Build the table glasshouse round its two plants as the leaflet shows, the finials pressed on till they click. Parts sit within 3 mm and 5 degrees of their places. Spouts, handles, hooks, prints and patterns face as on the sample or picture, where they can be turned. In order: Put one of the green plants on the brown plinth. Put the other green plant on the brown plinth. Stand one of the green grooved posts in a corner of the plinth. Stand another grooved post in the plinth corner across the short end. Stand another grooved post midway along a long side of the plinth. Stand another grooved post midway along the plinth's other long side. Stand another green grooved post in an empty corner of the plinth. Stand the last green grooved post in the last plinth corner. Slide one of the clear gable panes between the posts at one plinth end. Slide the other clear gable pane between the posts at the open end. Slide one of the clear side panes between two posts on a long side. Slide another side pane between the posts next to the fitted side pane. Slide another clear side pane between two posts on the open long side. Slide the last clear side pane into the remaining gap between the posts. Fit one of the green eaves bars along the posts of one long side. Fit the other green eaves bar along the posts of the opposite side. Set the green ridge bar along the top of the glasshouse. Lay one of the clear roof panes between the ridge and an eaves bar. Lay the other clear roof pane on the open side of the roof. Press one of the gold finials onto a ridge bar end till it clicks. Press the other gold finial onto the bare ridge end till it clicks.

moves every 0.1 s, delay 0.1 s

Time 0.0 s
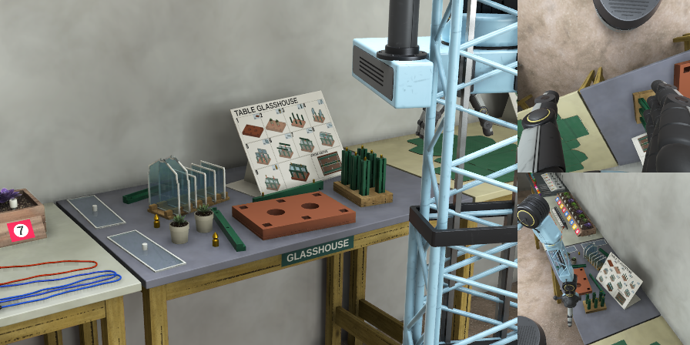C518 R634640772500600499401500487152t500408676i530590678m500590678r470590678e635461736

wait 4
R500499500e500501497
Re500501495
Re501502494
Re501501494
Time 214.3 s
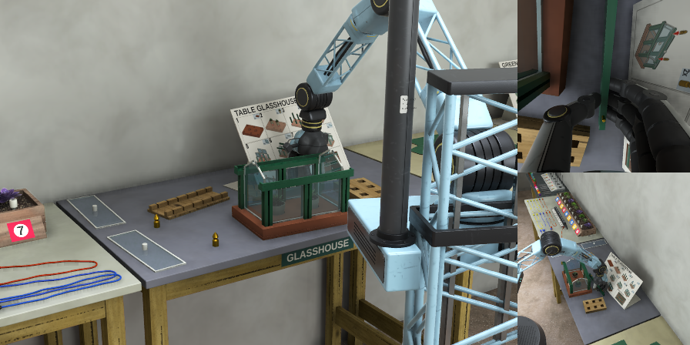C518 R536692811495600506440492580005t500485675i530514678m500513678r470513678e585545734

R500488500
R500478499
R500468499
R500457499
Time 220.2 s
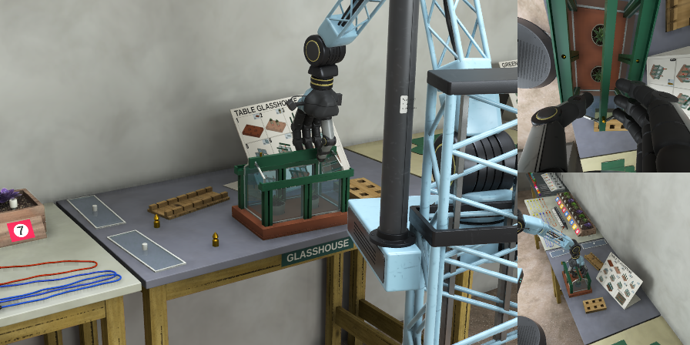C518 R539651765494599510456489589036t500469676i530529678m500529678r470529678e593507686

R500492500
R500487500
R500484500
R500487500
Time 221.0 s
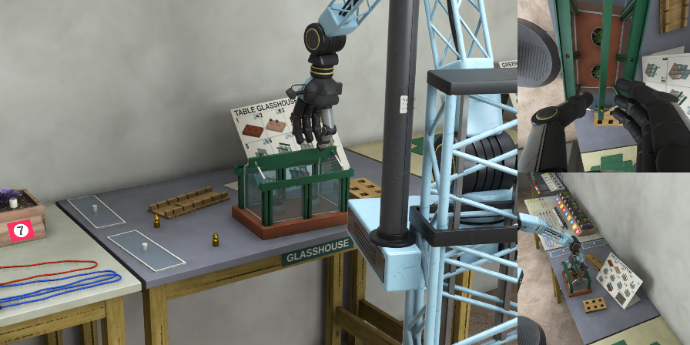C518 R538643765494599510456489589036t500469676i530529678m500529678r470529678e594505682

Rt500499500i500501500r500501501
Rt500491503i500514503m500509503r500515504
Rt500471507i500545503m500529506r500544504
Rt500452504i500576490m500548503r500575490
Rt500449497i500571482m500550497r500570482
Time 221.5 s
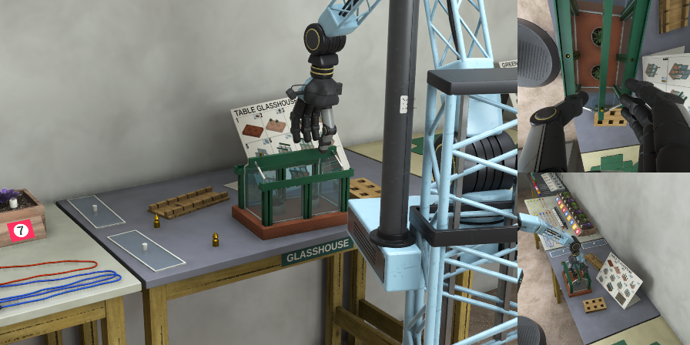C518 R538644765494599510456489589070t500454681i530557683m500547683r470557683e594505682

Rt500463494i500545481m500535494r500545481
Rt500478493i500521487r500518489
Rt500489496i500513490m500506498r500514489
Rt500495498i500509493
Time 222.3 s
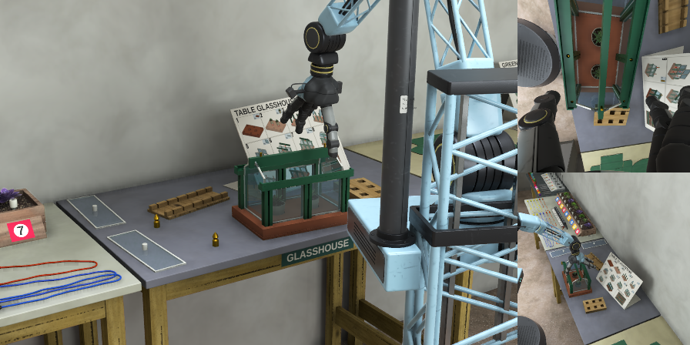C518 R538642765494599510456489589152t500411676i530624657m500586679r470624657e594505681

R485472493500496500500t500510500m500490500
R472476486499491499500t500509500m500490500
R460487479499487498500t500507499m500490499
R453500476499486498500t500506499m500490499
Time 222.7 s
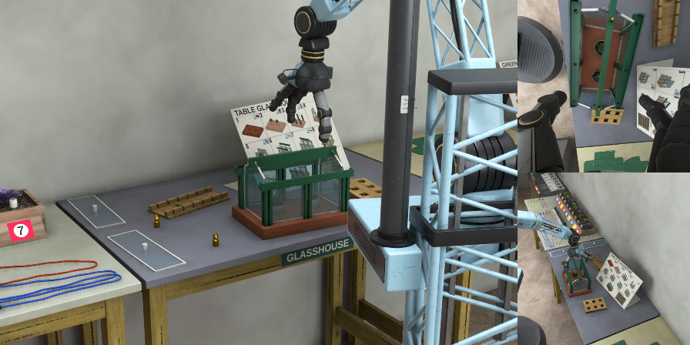C518 R530632760495599509447490584127t500423676i530625657m500573679r470625657e594503676

R452508475499486499500t500506500m500490500
R453514476499485499500t500507500m500490500
R453515476500485499500t500508500m500489500e483509517
R453516475500485499500t500509500m500489500e481510517
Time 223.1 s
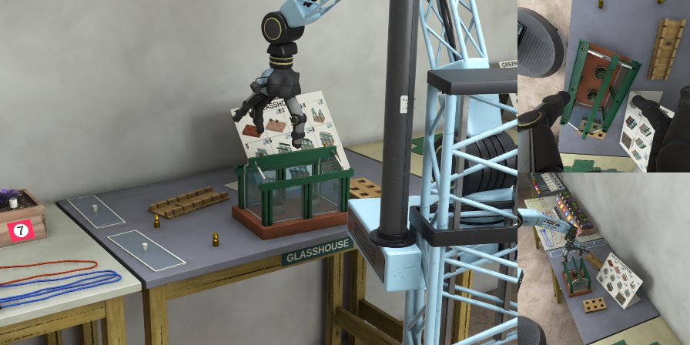C518 R510636750496600507430492571108t500430676i530625657m500561678r470625657e588505680

R454516476499486500500t500509500m500489500
R453516476499486500500t500509500m500488500
R453515476499486499500t500509500m500488500
R454515475499485499500t500509500m500488500
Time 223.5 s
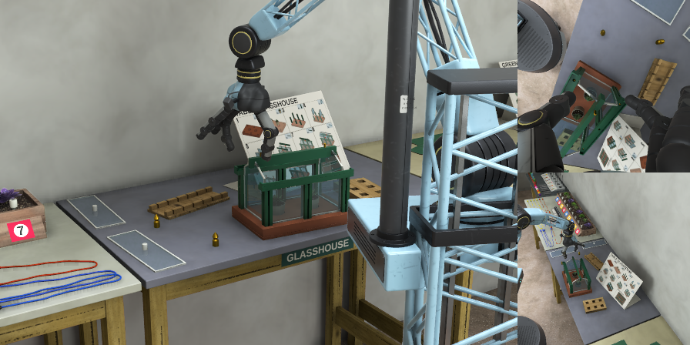C518 R490643739496600505416494554084t500439676i530625657m500547678r470625657e578510687

R453516476500485500500t500509500m500488500
R453516477500486500500t500509500m500488500
R454515476499486500500t500510500m500488500
R454516476499485500500t500511500m500489500
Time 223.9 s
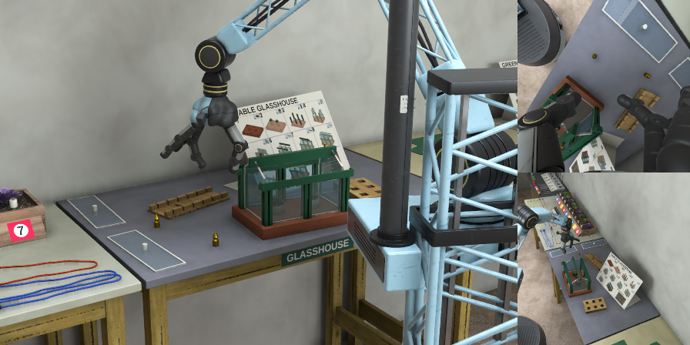C518 R470649728497600503406496535060t500449676i530625657m500533678r470625657e565517692

R454516476499485501500t500511500m500495500
R454516476500486501500t500512500m500496500
R455517476500486500500t500512500
R456520476499486500500t500513500m500498500
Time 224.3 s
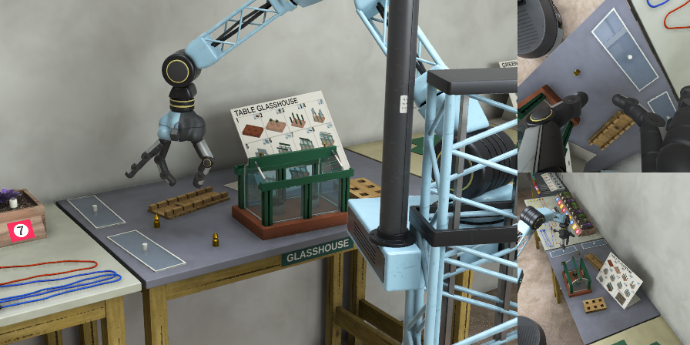C518 R450656718497600501401497514040t500462676i530625657m500525678r470625657e551527696

R457526478499487501500t500501499m500498499
R464532482500489501500t500508497i500497503m500486495r500497503
R472536485500491501500t500502500i500501500m500499500r500500499
R482535490500494501500t500504500m500503501
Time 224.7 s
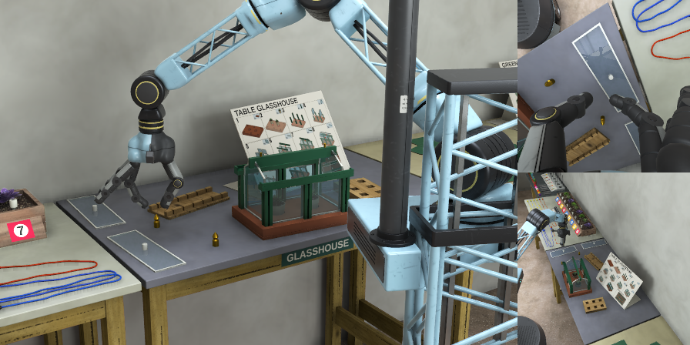C518 R433668709498600500400498495023t500470675i530624658m500517676r470624658e536540698

R490530495500497501500t500502501i500501499r500501499
R496521498t500502500m500498500
R500513499t500511496i500497502m500481493r500501499
R501506500t500500501i500501499m500501500r500503497
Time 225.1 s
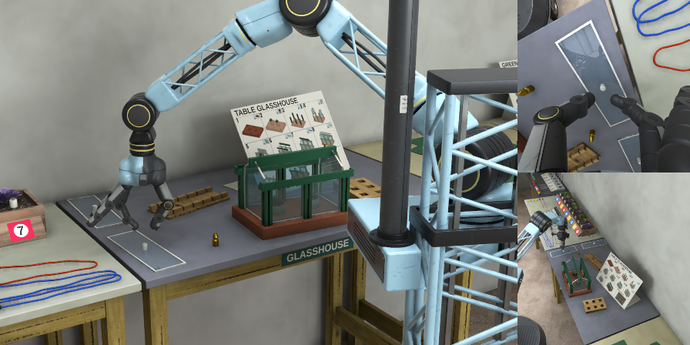C518 R429680706497600499400497491024t500473675i530624658m500520677r470622660e528548699

Rt500500501i500503497r500504496e501502504
Ri500503497r500505496
Ri500505496m500505502
hold
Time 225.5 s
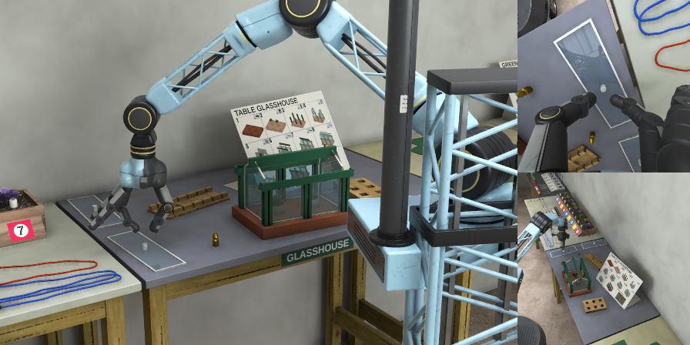C518 R429681707497600499400497491024t500475676i530621661m500522677r470623659e528549700

hold
Ri500503497
hold
R500500500
R500504500i500503497
R500508500
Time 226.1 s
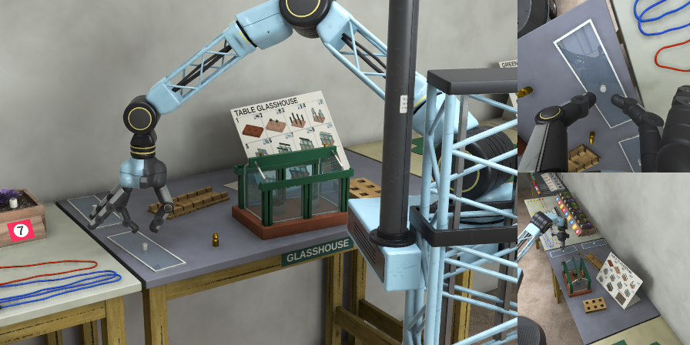C518 R429681706497600499400497491025t500475676i530622659m500523678r470625657e528549700

R500514499500499499500
R501517499
R501518500
R501515501
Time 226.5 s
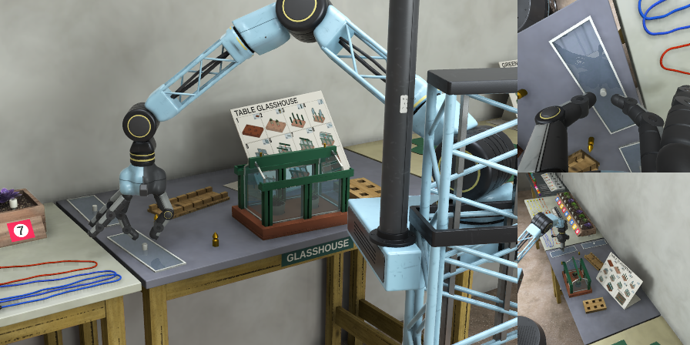C518 R429686706498600499401498490025t500475676i530622659m500523678r470625657e526552701

R500512500
R500509500
hold
hold
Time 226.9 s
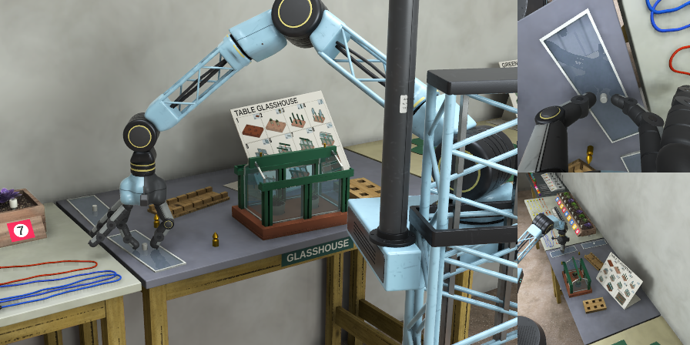C518 R429692706498600499400498490025t500475676i530622659m500523678r470625657e524555701

R500501500
hold
Rt500501501i500503497m500498500
Rt500504500m500494500
Rt500505500
Rt500505500i500503497m500494500
Rt500505500m500494500
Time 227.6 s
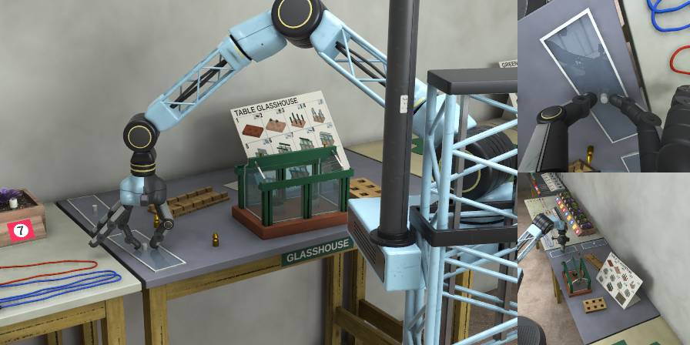C518 R429692706498600499400498490018t500477676i530622660m500519678r470625657e524555701

Rt500505500m500499500
Rt500505500
Rt500501500m500497499
Rt500506498i500502498m500486495r500497503
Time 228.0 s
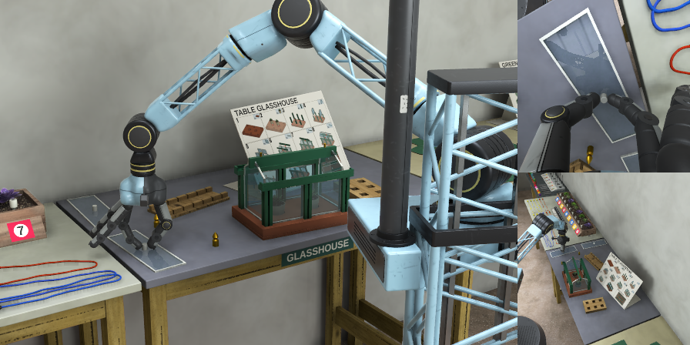C518 R429692706498600499400498490011t500482676i530621660m500517679r470625657e524555701

Rt500512494i500498501m500475489r500493506
R501500500t500517492i500494504m500470485r500493506
R503496499i500493505r500492506
R506492498501499501500t500517493i500496503r500492506
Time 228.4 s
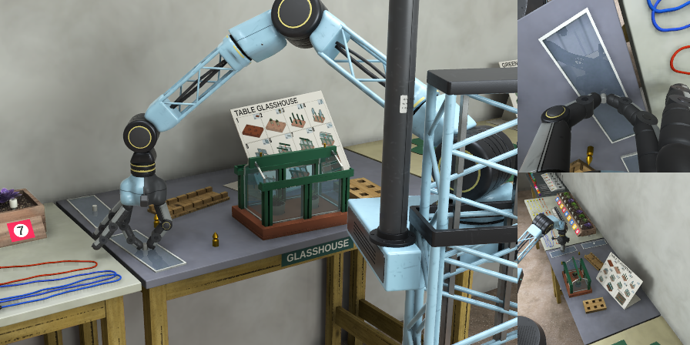C518 R429692706498600499400498490007t500483675i530613667m500514678r470619662e524555701

R517487495502495501500i500499501r500492506
R530485491504490501500i500501500r500492505
R541482488505487502500r500492505
R547480485505486502500r500492505
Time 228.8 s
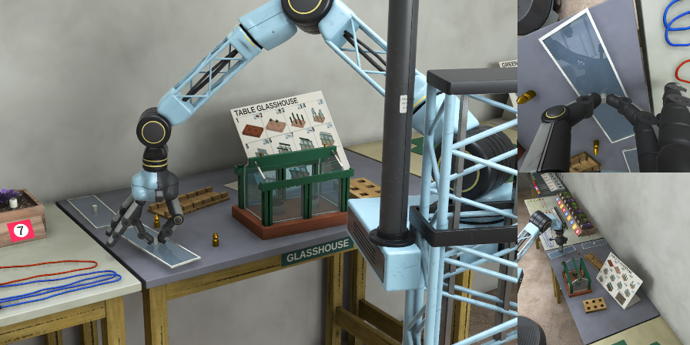C518 R438687704496600503402497480007t500484675i530608670m500514678r470608669e529547699

R550480485505485501500i500497502r500492505
R550480486506484500500
R550480488506484499500
R551479490506484499500
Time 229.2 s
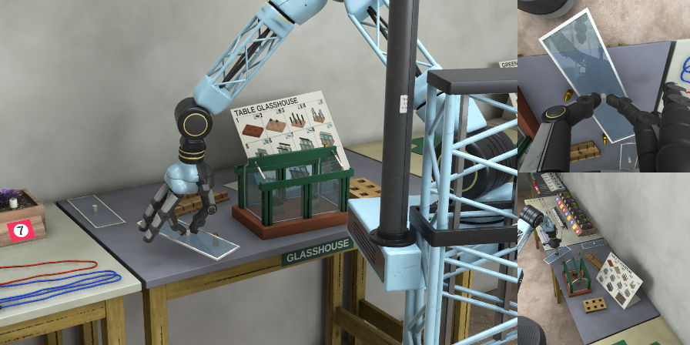C518 R459678698492599511409497458007t500484675i530606671m500514678r470600674e544529692

R551479495507484499500
R550478498507483499500
R549478503507483498500
R548478509508483498500
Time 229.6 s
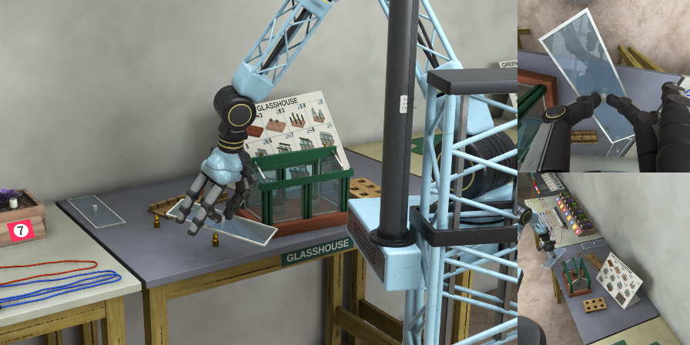C518 R481669696488598518423502437007t500484675i530605672m500514678r470600675e561514682

R546478514508483498500
R544478519508483497500
R541478526508484497500
R538479532508484497500
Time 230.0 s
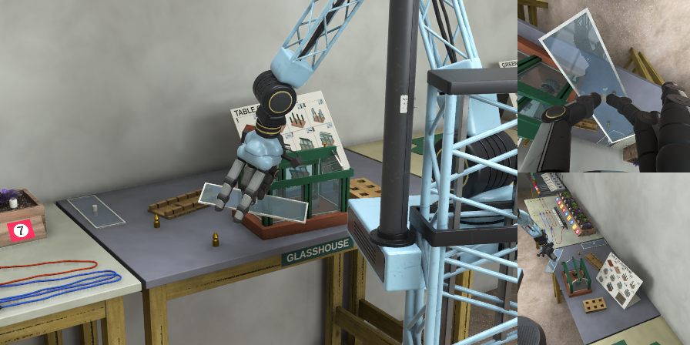C518 R501660704485595526442513420007t500484675i530605672m500514678r470600675e579504671

R535480537508485497500
R532480540509486497500
R530481542509486496500
R529481542508486496500
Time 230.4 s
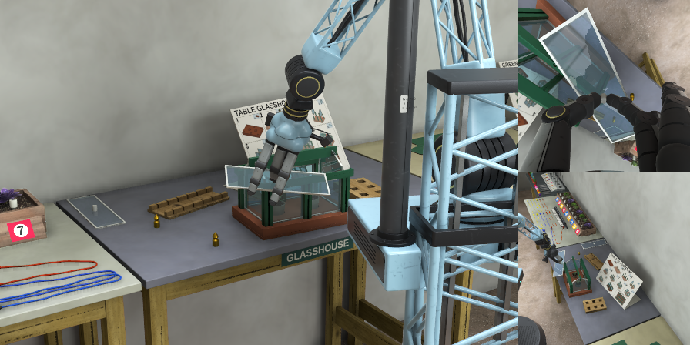C518 R515651720481592534461525411007t500484675i530605672m500514678r470600675e592499662

R529483543508486496500
R528486541508487496500
R524493534508489496500
R519499527506492497500
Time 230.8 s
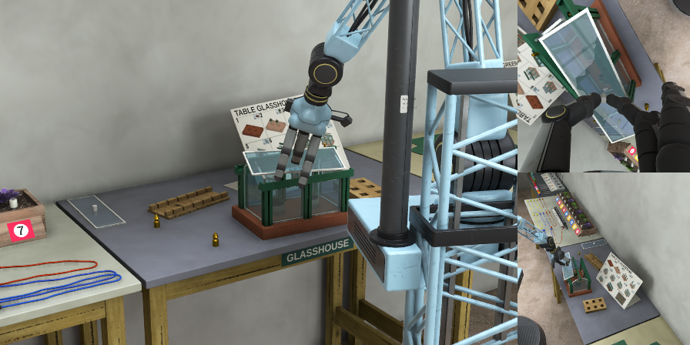C518 R526645738479589540481536409007t500484675i530605672m500514678r470600675e599498658

R511504516504495498500
R505506508
hold
R501501500
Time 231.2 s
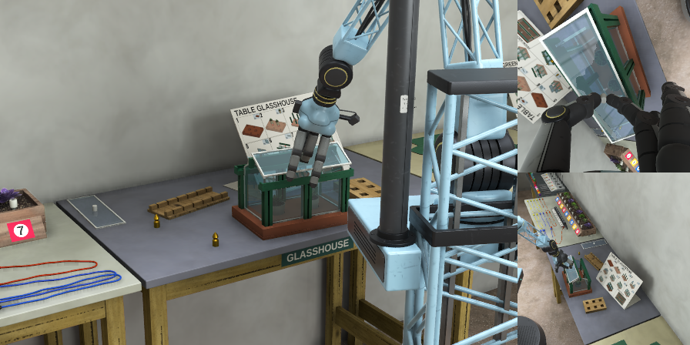C518 R530647744478588542488540409007t500484675i530605672m500514678r470600675e599498661

hold
hold
hold
R500502500
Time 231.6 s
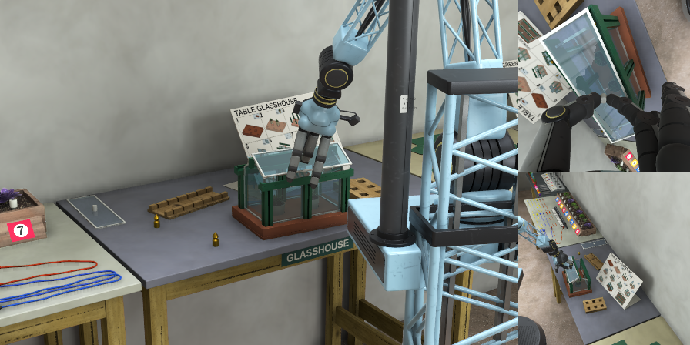C518 R530647744478588542488541409007t500484675i530605672m500514678r470600675e599498662

R500504501
R501506501
R501506501
R500506501501499499500
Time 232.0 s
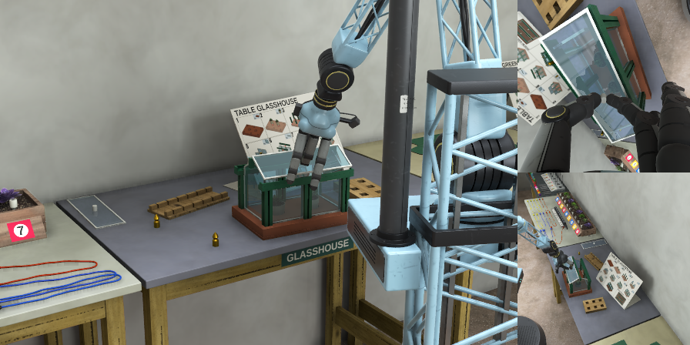C518 R531649744478588542488541409007t500484675i530605672m500514678r470600675e598499663

R499505502
R499505501500500500500
R500504501
R500505500
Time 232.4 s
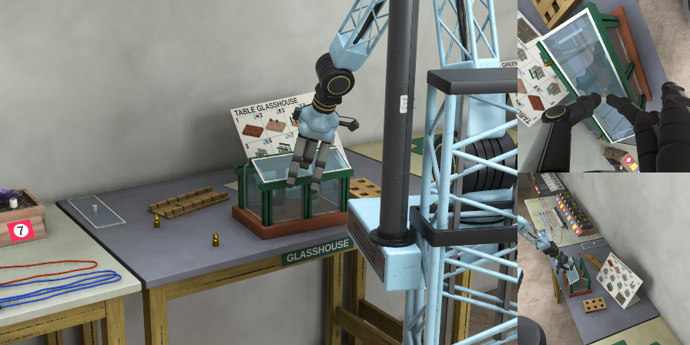C518 R530651745479588543489541410007t500483675i530605672m500514678r470600675e597499665

R500505500
R501503500
hold
hold
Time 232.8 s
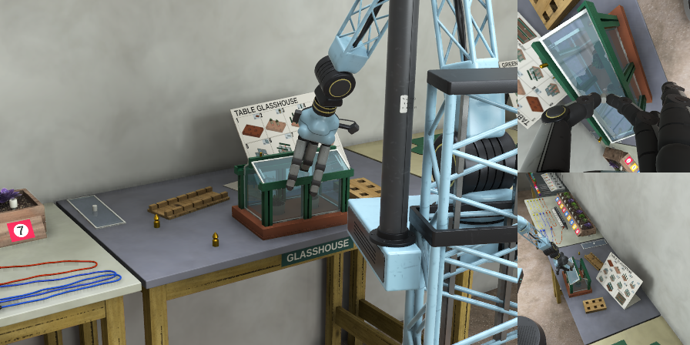C518 R530653745478588543489541410007t500483675i530605672m500514678r470600675e595500666

R500501500
Rt500511496m500483493
Rt500502499m500497499
Rt500499500m500501500
hold
Rt500499500m500501500
Rt500499500
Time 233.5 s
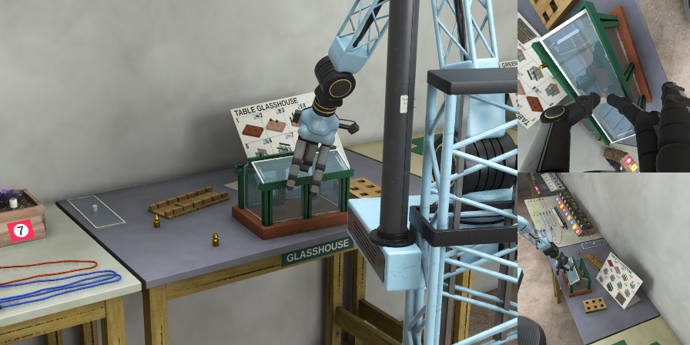C518 R530653745479588543489541410011t500481675i530605672m500516678r470600675e595500666

Rt500496500m500504500
Rt500492500i500509494m500508499r500511493
Rt500490501i500514490m500507500r500514491
Rt500491501i500513490m500504500r500515490
Rt500492501i500510492r500514489
Ri500505496r500512491
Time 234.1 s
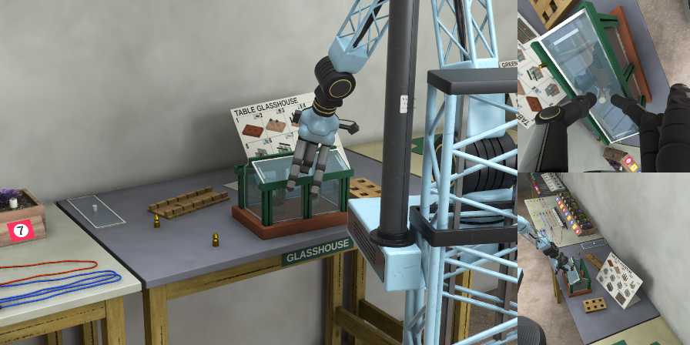C518 R530653745479588543489541410025t500474675i530616664m500523678r470612667e595500666

R501498500i500508493
R502494498i500505496r500505496
R502488495t500501500
R502481494t500505500
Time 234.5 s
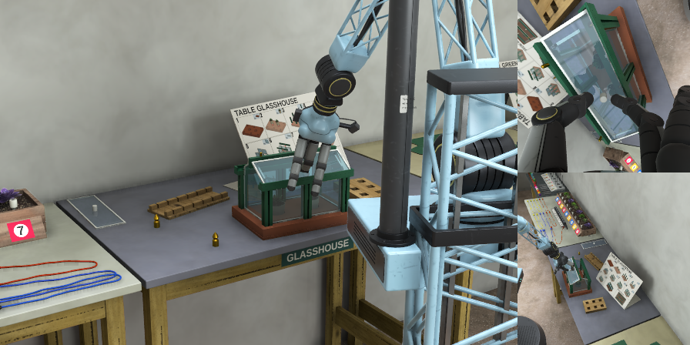C518 R531652745479588543489541410030t500470676i530624658m500523678r470624658e596499665

R502475494
R498473497
R485470502498500499500
R471470507497500499500
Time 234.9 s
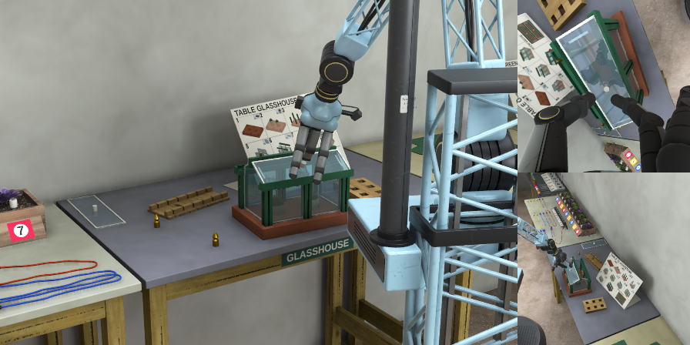C518 R531642742479588543489541410026t500474676i530624657m500523678r470625657e601497655

R459481510496499498500
R450494512495499498500
R446505514495499498500
R446511514495499498500
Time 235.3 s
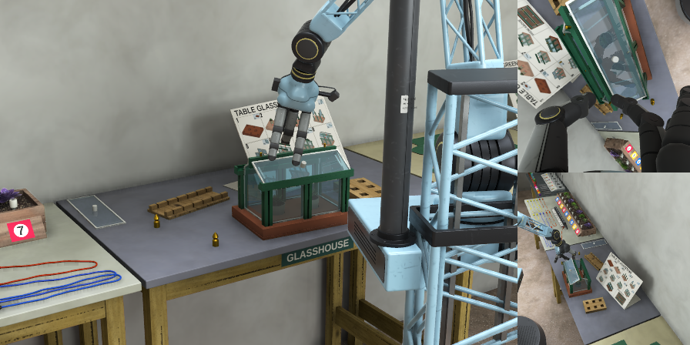C518 R515633746481591538491536407025t500474676i530624657m500523678r470625657e599499663

R447512513496500498500
R447512514496500498500
R447512514496499498500
R448514514496499498500e469531546
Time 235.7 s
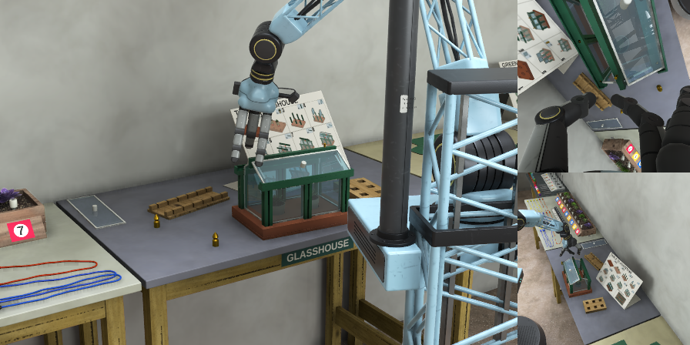C518 R492638751485594531492530405025t500474676i530624657m500523678r470625657e587508686

R448517513496499498500e467533543
R451522512496499499500e464535537
R457529511496499499500
R465534509497500499500
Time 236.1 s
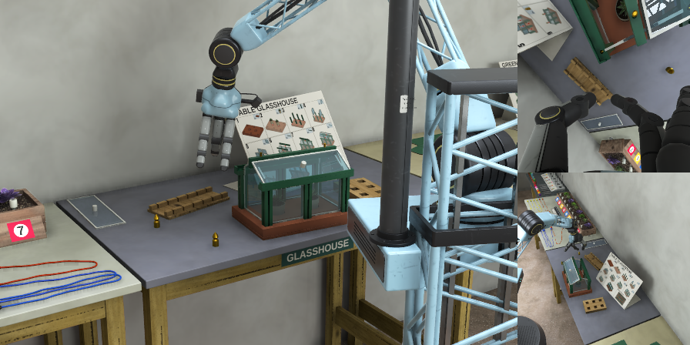C518 R470646756488596524495523403025t500474676i530624657m500523678r470625657e572522705

R477534506
R488530502
R496522501500499501500
R499514501
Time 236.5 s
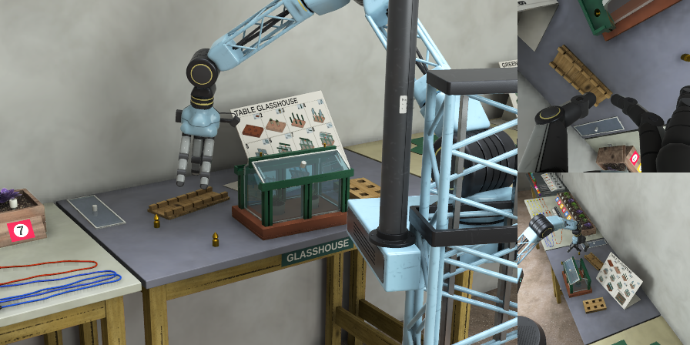C518 R459660759490597521495520402025t500474676i530624657m500523678r470625657e560534713

hold
R501501499
hold
hold
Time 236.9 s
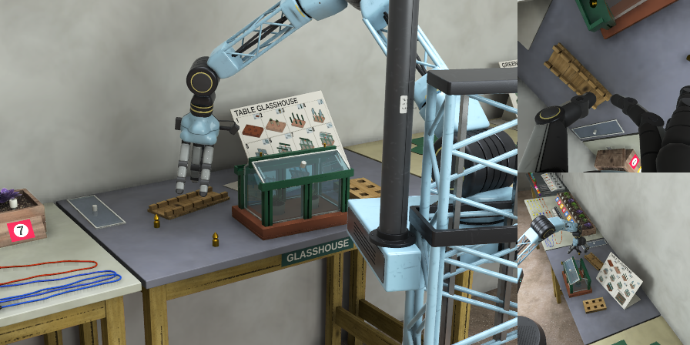C518 R458664759489597520496520402025t500474676i530624657m500523678r470625657e559536714

hold
R502499502500501500500 B500500501
B500500503
R502500503 B500500506
R503500503 B500500508
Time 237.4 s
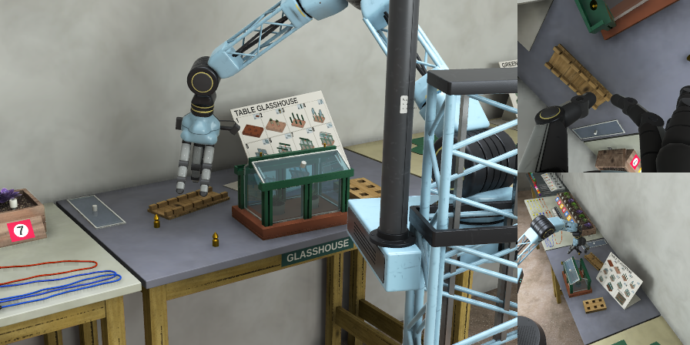C518 R458664759489597520495520402025t500474676i530624657m500523678r470625657e559536714

R505500505500501500500 B500500510
R508499508500502500500 B500500512
R509499510500502500500 B500500514
R511500511500502500500 B500500516
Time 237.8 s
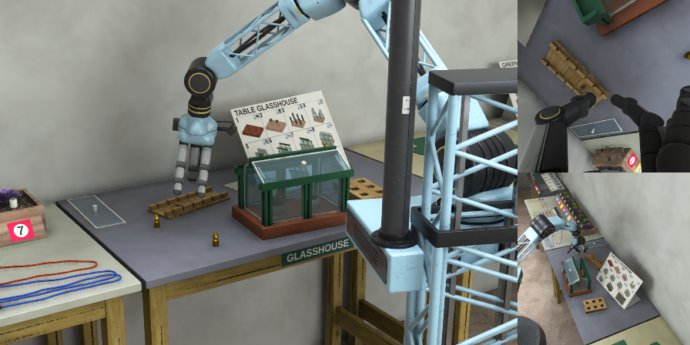C518 R456664757489597520497520402025t500474676i530624657m500523678r470625657e558536713

R513500513500502500500 B500500518
R514500516500503500500 B500500519
R516500518500504500500 B500500520
R518500519500504500500 B500500521
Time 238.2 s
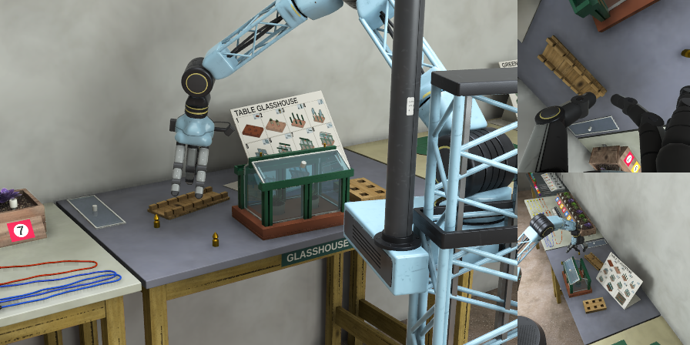C518 R455664755488597520498520402025t500474676i530624657m500523678r470625657e556535712

R519499520501504500500 B500500523
R520500522501504500500 B500500524
R520500522500504500500 B500500524
R521500524500504500500 B500500524
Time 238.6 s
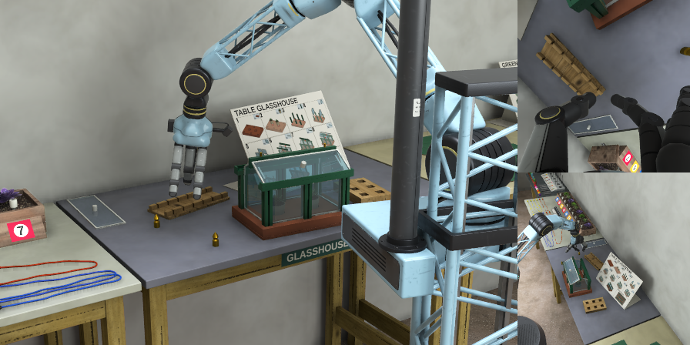C518 R453664753488597521499521402025t500474676i530624657m500523678r470625657e555534710

R522500525500504500500 B500500524
R523500525500505500500 B500500524
R523500525500505500500 B500500524
R522499525500505500500 B500500523
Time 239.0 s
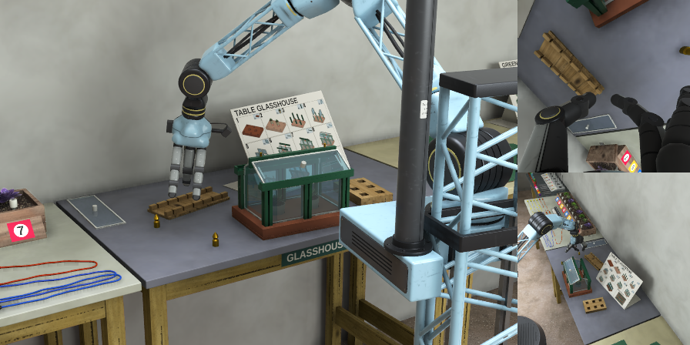C518 R453664753488597520499520402025t500474676i530624657m500523678r470625657e554534709

R521499525500505500500 B500500522
R521499525500504500500 B500500521
R521500523500504499500 B500500521
R520500522500504499500 B500500519
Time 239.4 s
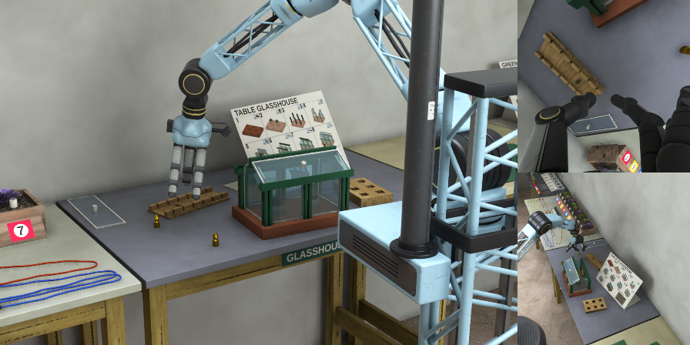C518 R453664753488597520499520402025t500474676i530624657m500523678r470625657e553533708

R518500521500504500500 B500500518
R519500521500504500500 B500500516
R517500518500504500500 B500500514
R515500516500503500500 B500500512
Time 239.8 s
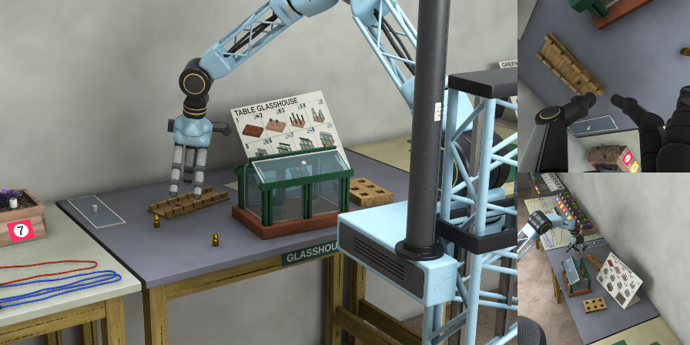C518 R454664754488597520499520402025t500474676i530624657m500523678r470625657e553533708

R513500515500503500500 B500500510
R512500513 B500500508
R510500511500502500500 B500500505
R508499509500502500500 B500500503
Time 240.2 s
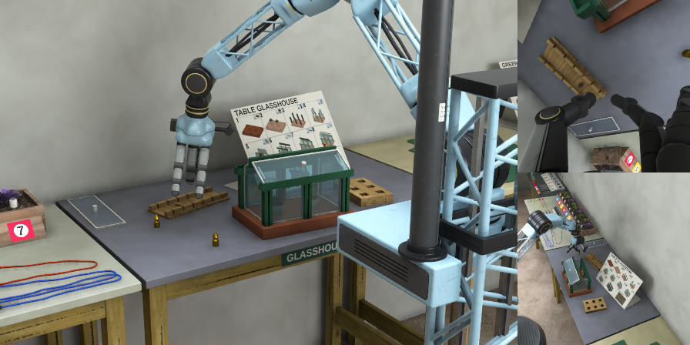C518 R455664755488597520498520402025t500474676i530624657m500523678r470625657e553532708

R507499508
R506500505501501500500 B501500500
R506500502 B503500500
R505500499500501500500 B505500500
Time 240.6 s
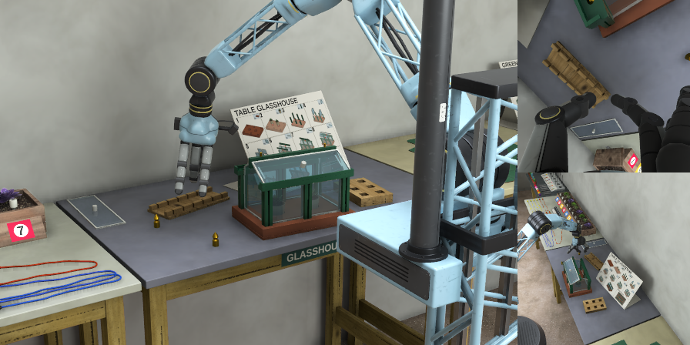C518 R458664758489597521496520402025t500474676i530624657m500523678r470625657e554532708

R505500496 B506500500
R505500493 B508500500
R505499491 B509500500
R505500491 B511500500
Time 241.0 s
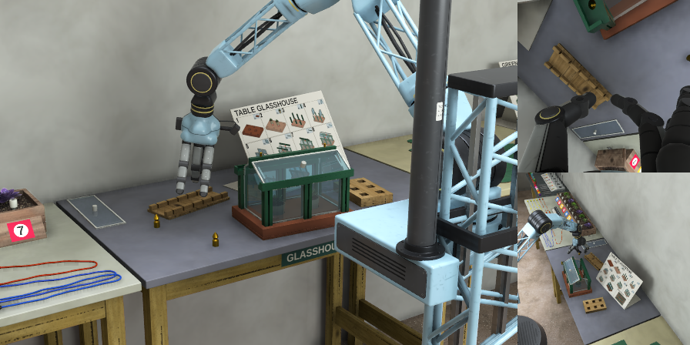C518 R459664759489597521495520402025t500474676i530624657m500523678r470625657e554530709

R506501490 B512500500
R506500489 B513500500
R507500487 B514500500
R507499486 B515500500
